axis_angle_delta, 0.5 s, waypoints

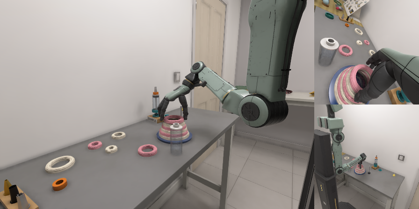R 426 -19 107, 3 4 -100, 66 75 5, 97, tips 19 -3 149, 27 118 151, 6 109 150, -16 110 145. Camera -10 541 329, 68 -70 -22, -72 -70 -3

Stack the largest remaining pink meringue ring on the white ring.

position: 0.0 0.0 -0.5; gripper: 9.8; thumb: 0.0 -0.1 0.0; index: 0.0 0.1 0.0; ring: 0.0 0.0 0.0
